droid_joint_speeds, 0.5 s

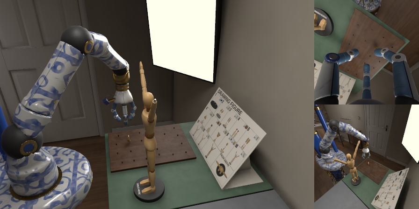R joints -31 38 24 96 -22 57 -26, 385 334 193, -1 -13 -99, -1 99 -13, 44, tips 0 -30 146, 26 15 147, -26 15 146. Torso joints 588. Base. Camera 334 -671 828, 18 85 -49, 98 -21 -2

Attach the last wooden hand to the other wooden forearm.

[-0.10, 0.44, -0.09, -0.16, -0.09, -0.45, 0.11, 0.69, 0.000, 0.000, 0.000, 0.000, 0.000, 0.000, 0.000, 0.000, 0.000, 0.000, 0.000, 0.000, 0.000]
